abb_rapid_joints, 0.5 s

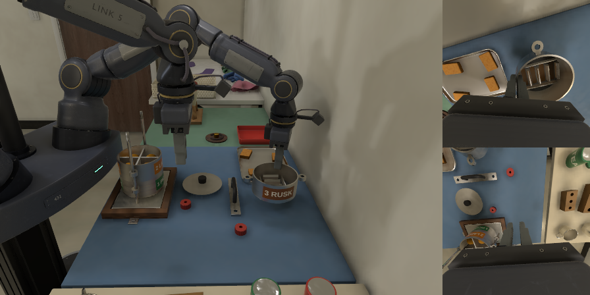R joints -22 41 12 87 -27 66 26, 467 -6 222, 0 0 -100, 34 -94 0, 14. L joints 4 61 4 53 -25 67 8, 646 241 103, 1 0 -100, 0 -100 0, 3. Torso joints 491. Base. Camera 704 -469 502, -27 85 -45, 95 31 1
T_ROB_R: MoveAbsJ [-22.2,40.5,11.6,87.4,-27.0,65.9,25.7], vmax, fine, tool0;
T_ROB_R: g_MoveTo 13.8;
T_ROB_L: MoveAbsJ [4.2,61.2,3.6,52.6,-25.5,66.9,7.6], vmax, fine, tool0;
T_ROB_L: g_MoveTo 2.7;
Set_torso [491.3];
Set_base [0.0,0.0,0.0];

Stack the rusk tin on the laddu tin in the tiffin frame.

T_ROB_L: MoveAbsJ [2.2,42.9,10.6,69.9,-28.9,71.4,-9.3], vmax, fine, tool0;
T_ROB_L: g_MoveTo 0.0;
Set_base [0.0,-0.1,0.0];
